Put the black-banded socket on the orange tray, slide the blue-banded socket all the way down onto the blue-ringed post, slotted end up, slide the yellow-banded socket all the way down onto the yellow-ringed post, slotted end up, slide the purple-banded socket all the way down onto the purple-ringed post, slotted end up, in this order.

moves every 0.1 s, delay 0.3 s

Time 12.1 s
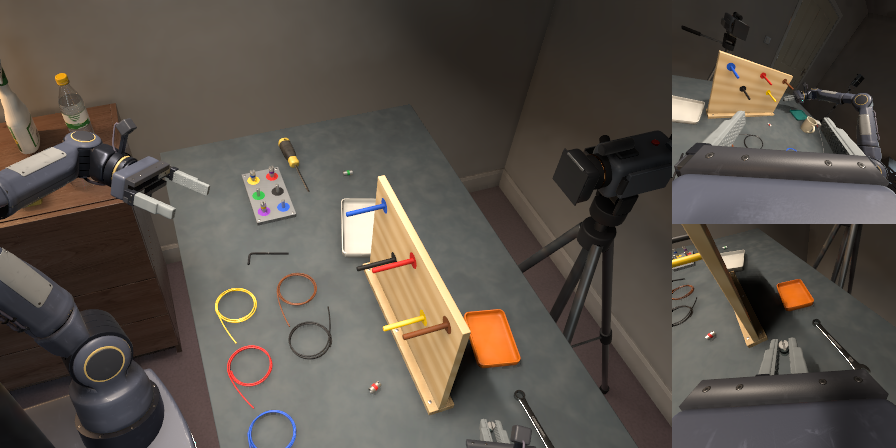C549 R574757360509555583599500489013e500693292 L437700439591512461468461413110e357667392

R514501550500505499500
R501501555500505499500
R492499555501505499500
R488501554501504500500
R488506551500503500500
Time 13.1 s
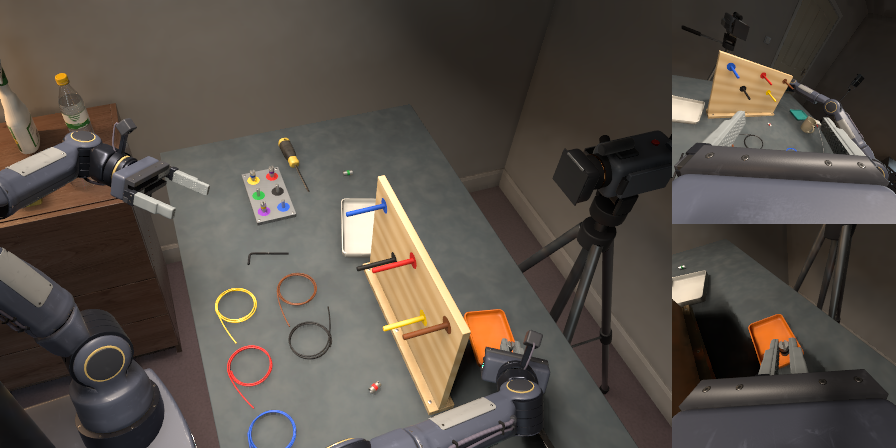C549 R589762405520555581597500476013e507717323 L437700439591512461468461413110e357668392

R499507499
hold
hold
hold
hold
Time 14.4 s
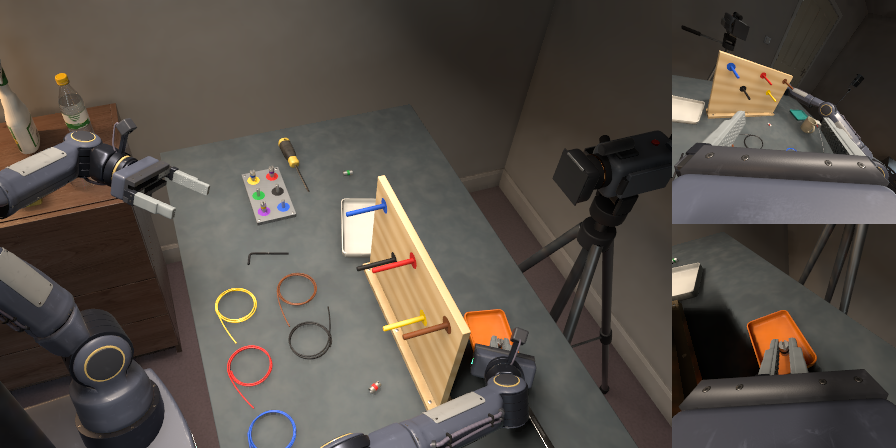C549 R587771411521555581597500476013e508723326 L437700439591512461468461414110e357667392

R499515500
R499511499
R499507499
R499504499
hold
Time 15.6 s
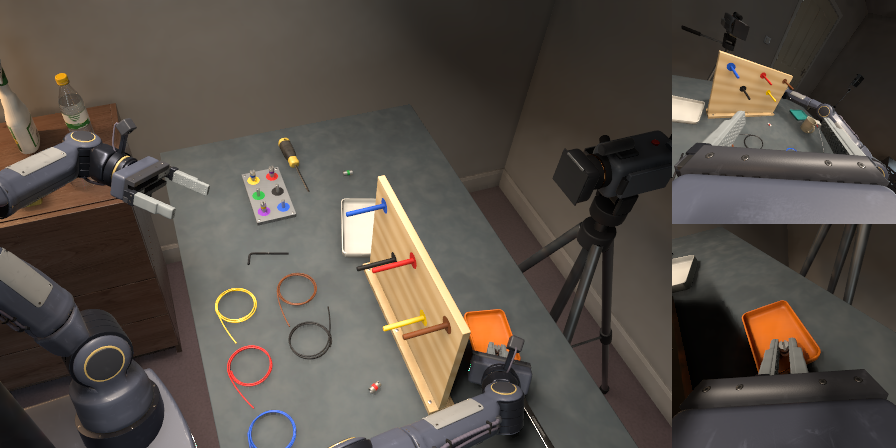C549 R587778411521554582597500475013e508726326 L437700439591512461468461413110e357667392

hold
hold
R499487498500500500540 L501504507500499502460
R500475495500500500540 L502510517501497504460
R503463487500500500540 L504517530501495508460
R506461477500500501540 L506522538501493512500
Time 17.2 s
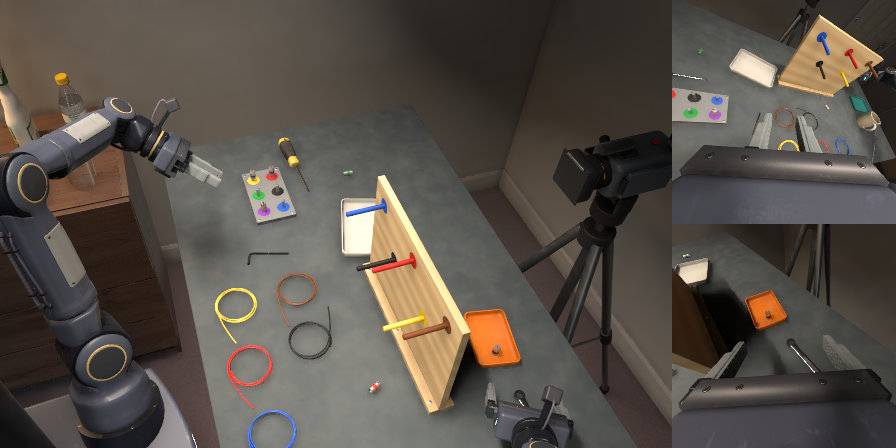C549 R587756372520558579597500475110e505702305 L443723476582557488514461409034e378663410

R454486476 L502518531502490516500
R456486480 L502519533502490516500
R463489486499500501500 L501519533502490516500
R470492490 L501519533502491516500
R479495494499499500500 L501519535502491516500
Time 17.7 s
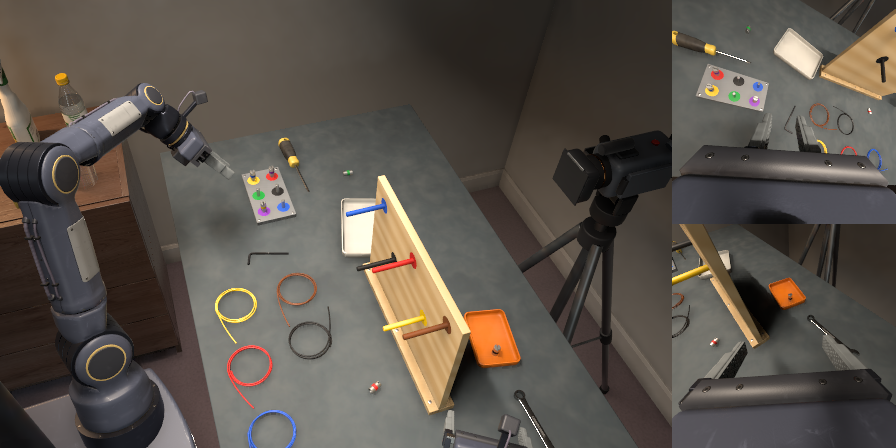C549 R565749356520560577597500476110e488680290 L444733493562578503540471413034e388664418

R487496496499499500500 L502520537502490515500
R494498498 L503522541502490515500
L502524543502491515500
L503526541501492513500
L504526535501495508500
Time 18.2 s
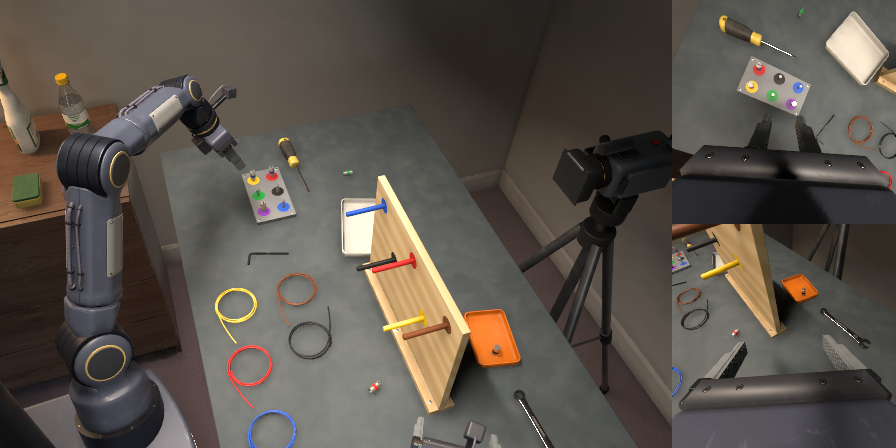C549 R553745352519562576597500476110e477672284 L446743512536592513560488421034e404670429

L503525526501497504500
L503523516
L502517508
L501510503
L500503500
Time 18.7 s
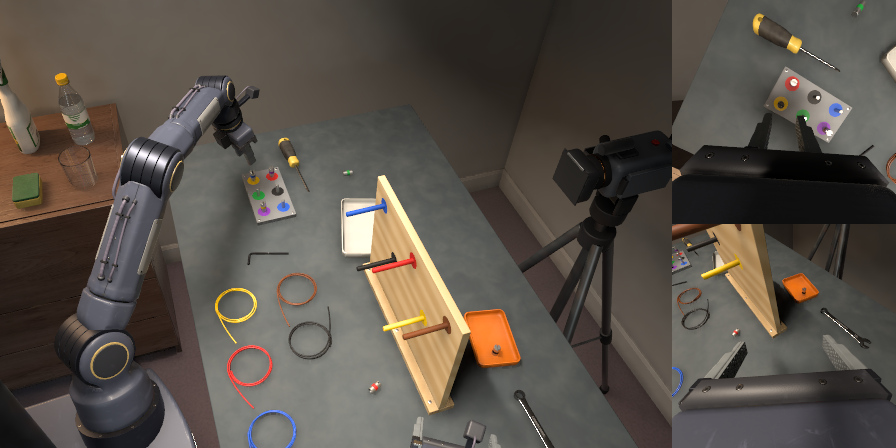C549 R553745352519562576597500476110e477672284 L448757531518597517569500428034e421685444

hold
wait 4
L499498498
hold
hold
hold
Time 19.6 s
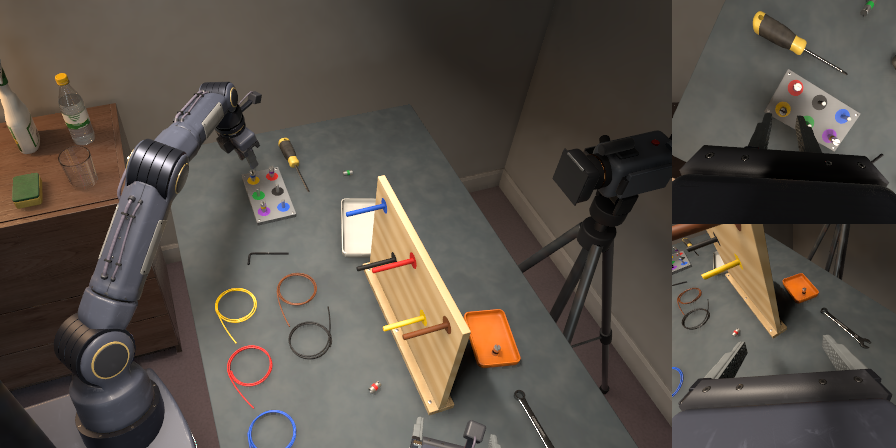C549 R553745352519562576597500476110e477672284 L448762532519597518569500428034e422689447

L500506500
L501514501
L502519502
L502519502
L501517501
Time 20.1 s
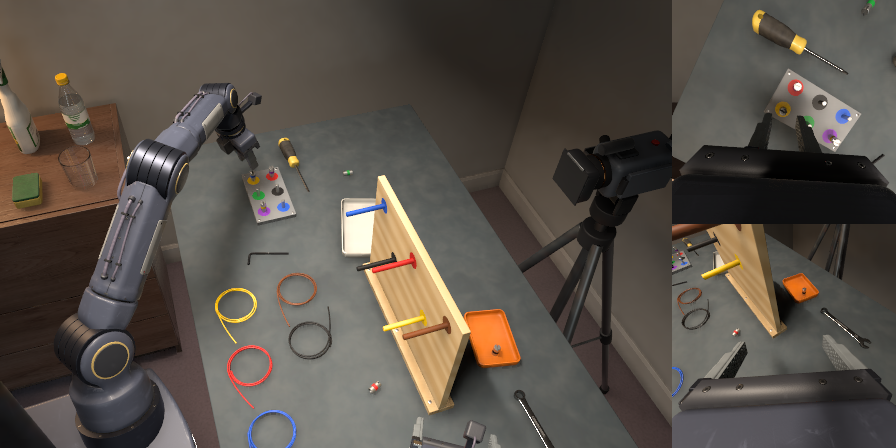C549 R553745352519562576597500476110e477672284 L449763532519597518569500428034e422689447

L500514500
L500510500
L500507500
L500504500
L500501499
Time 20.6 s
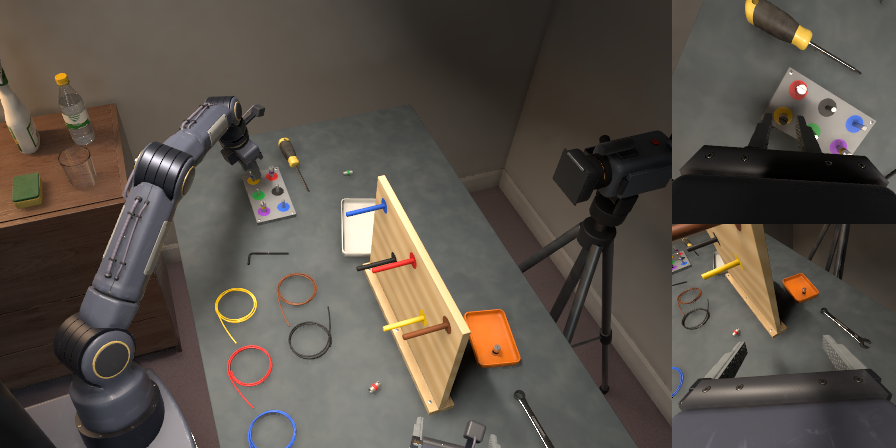C549 R553745352519562576597500476110e477672284 L450773534519597518569500428034e424693449

hold
hold
L499499499500500500466
hold
hold
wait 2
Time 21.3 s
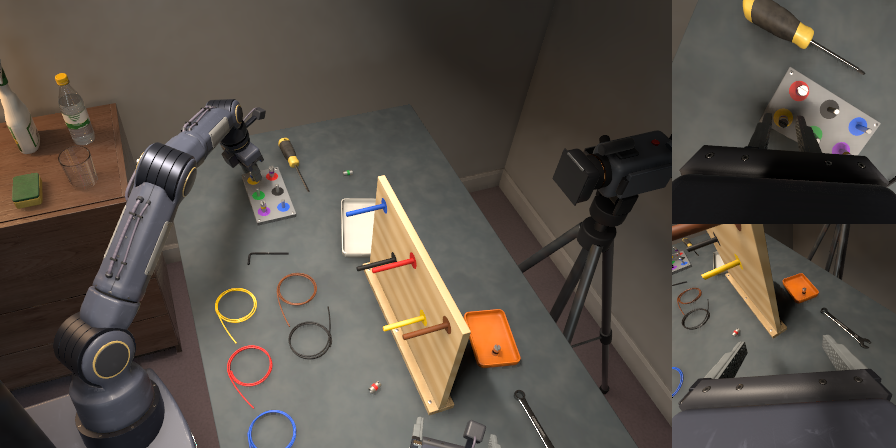C549 R553745352519562576597500476110e477672284 L450774534519597518569500428034e424694450

hold
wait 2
L500496499
L500493499
L500489499
L499487499
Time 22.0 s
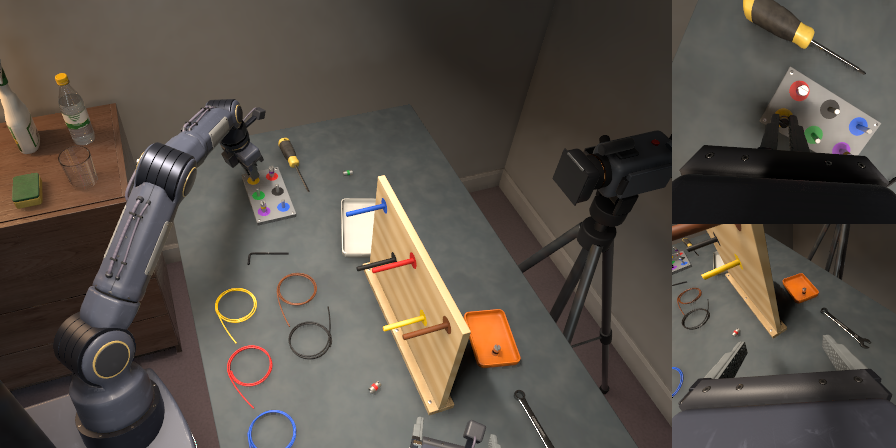C549 R553745352519562576597500476110e477672284 L450774534519597518569500428013e424694450

L500485499
L500485498
L505486492
L512488485
L522492474
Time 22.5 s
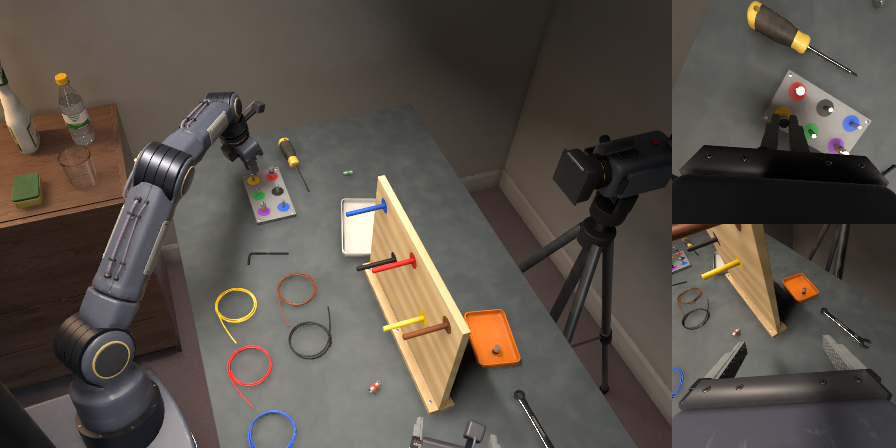C549 R553745352519562576597500476110e477672284 L450769534519597518569500428013e424692449

L529496466
L532499462
L530499464
L525501469
L519504476
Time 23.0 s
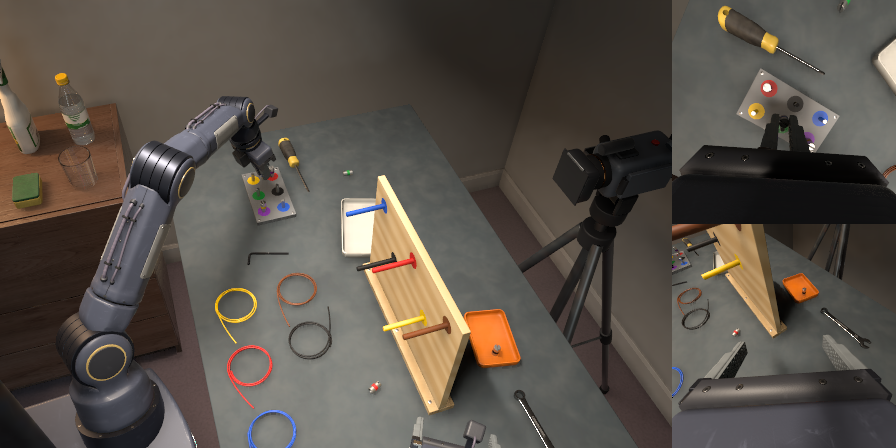C549 R553745352519562576597500476110e477672284 L460765522519597518569500428013e426686442

L511507487
L505509493
L501506498
hold
R499499499
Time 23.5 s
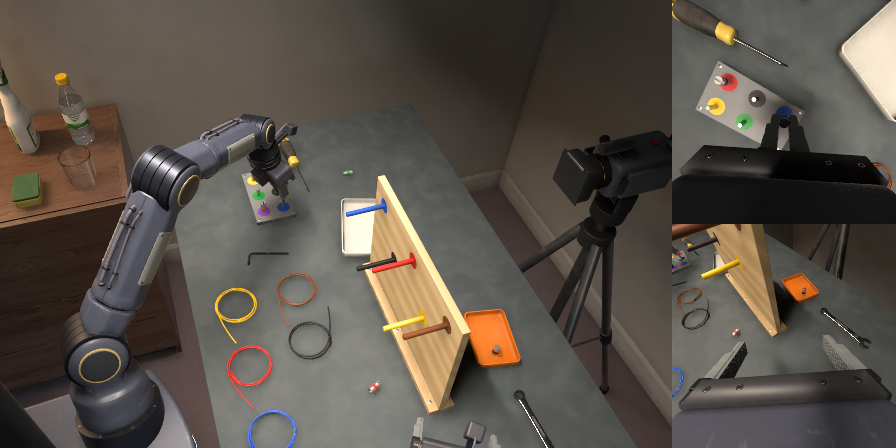C549 R553745352519562576597500476110e477672284 L471767510519597518569500428013e430681433

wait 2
L499501499
L499502499
L499503499
L499502500
L499502500
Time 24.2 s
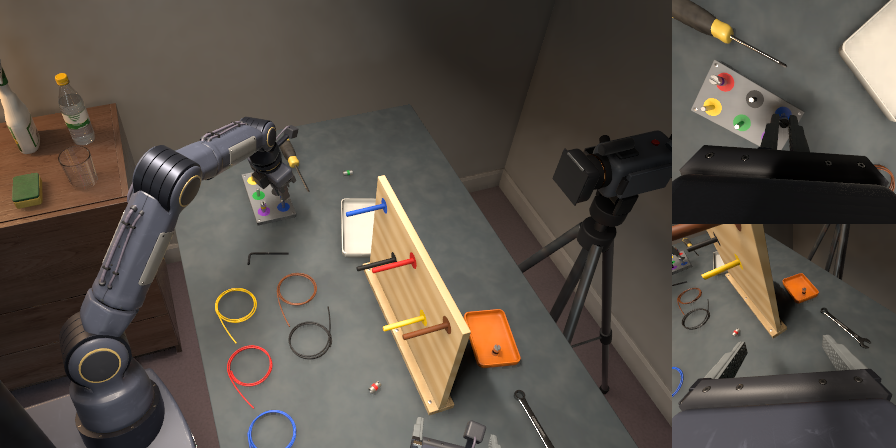C549 R553745352519562576597500476110e477672284 L471769510519597518569500428013e430681434

L499501499
L499502499
L499503499
L499505499
L499505499
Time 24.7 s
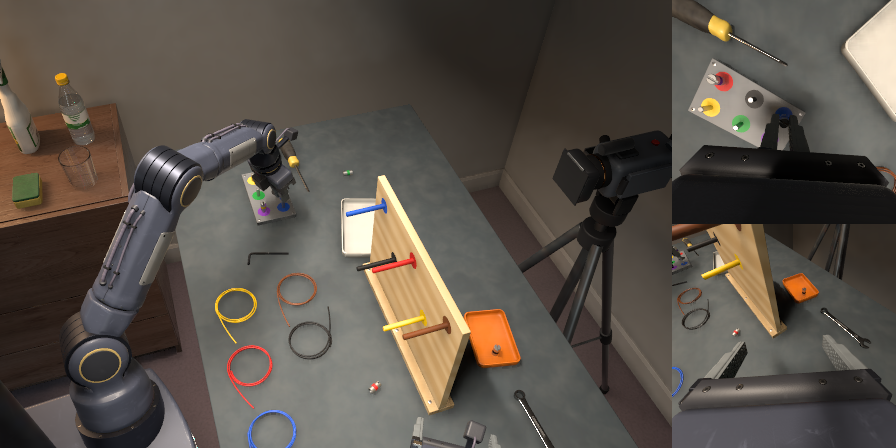C549 R553745352519562576597500476110e477672284 L471770510519597518569500428013e431682434

L499505499
L499505499
L499503499
L499502499
hold
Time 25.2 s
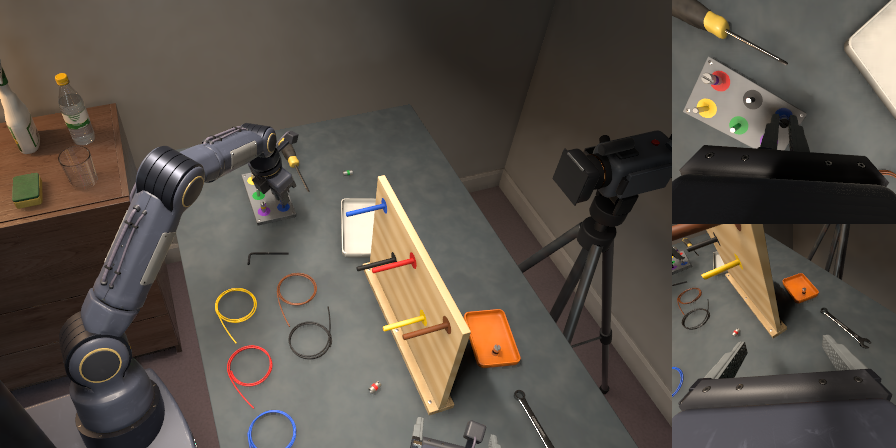C549 R553745352519562576597500476110e477672284 L471773510519597518569500428013e431683435

hold
L499500499500500500521
hold
hold
hold
hold
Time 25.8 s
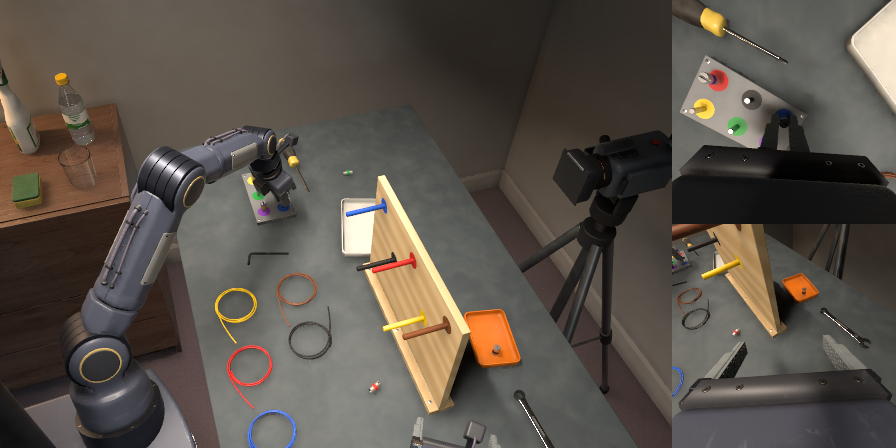C549 R553745352519562576597500476110e477672284 L471774510519597518569500428013e431683435

hold
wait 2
L498488498
L495478497
L484474493500499500500
L473480489500498500500
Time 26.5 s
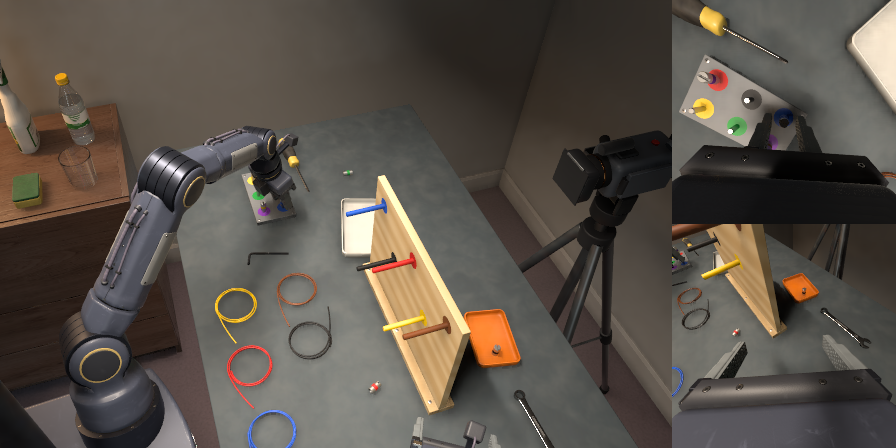C549 R553745352519562576597500476110e477672284 L471774510519597518569500428034e432683435

L470492489
L477508492500499500500
L487516497
L496517500
L500515500
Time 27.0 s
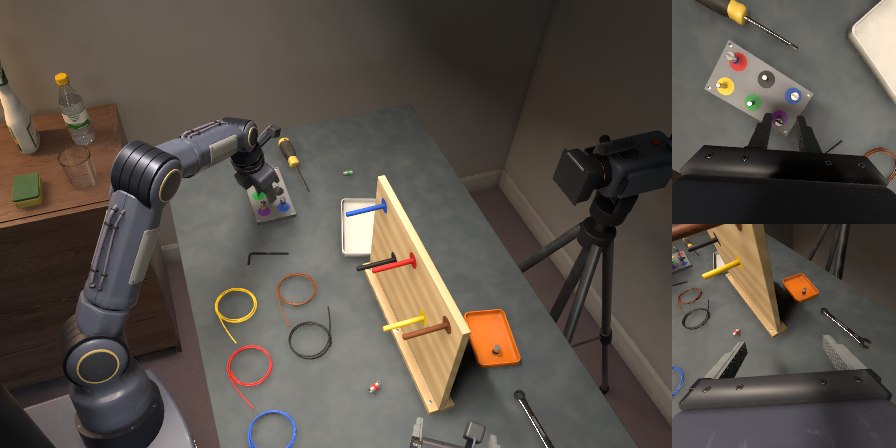C549 R553745352519562576597500476110e477672284 L460766506519597518571500429034e424676430

L501512500
hold
hold
hold
L499499499500500500466
